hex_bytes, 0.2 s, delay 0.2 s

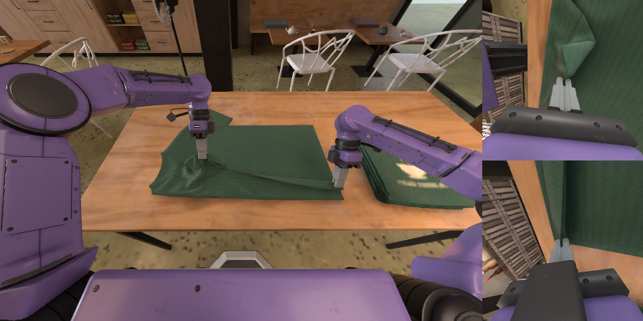R 335 496 261, 0 83 -56, 0 56 83, 3. L -135 451 347, 0 83 -56, 0 56 83, 3. Base. Head 0 54. Camera 542, 0 81 58, 100 0 0

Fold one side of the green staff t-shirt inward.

80183581E84F801800FFD7FB89C85D8477FD801FF9800800800800800
